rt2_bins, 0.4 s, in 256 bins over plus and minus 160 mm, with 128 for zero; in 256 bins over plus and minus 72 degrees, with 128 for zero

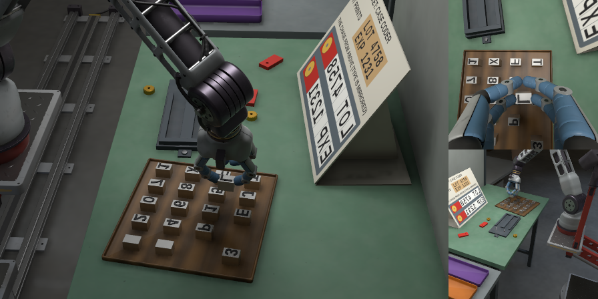R 808 -167 98, 2 41 -91, 99 -12 -3, 0, tips 18 -8 143, 18 7 142, -18 21 146, -18 -20 147. Camera 856 -1201 927, -4 80 -60, 100 5 -1

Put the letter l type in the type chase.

0 107 195 128 128 132 132 255 128 128 128 128 128 128 128 128 128 128 128 128
